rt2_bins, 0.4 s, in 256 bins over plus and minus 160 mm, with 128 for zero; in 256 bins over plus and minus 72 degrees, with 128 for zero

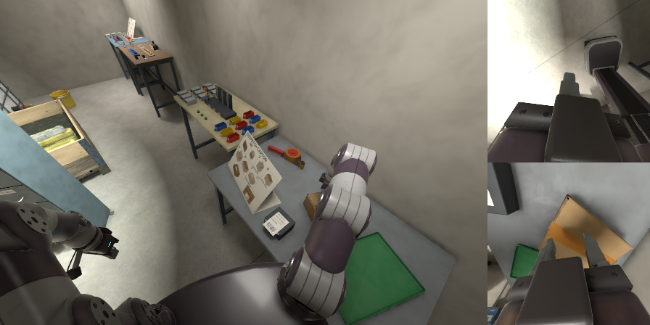R 410 -547 191, 1 -1 -100, 64 -77 1, 57. L 327 361 293, 1 0 -100, -35 -94 0, 0. Base. Camera 19 -23 962, 66 -18 -73, -26 -97 0

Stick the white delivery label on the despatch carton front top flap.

0 120 168 185 103 102 134 120 128 128 128 128 128 128 255 128 128 128
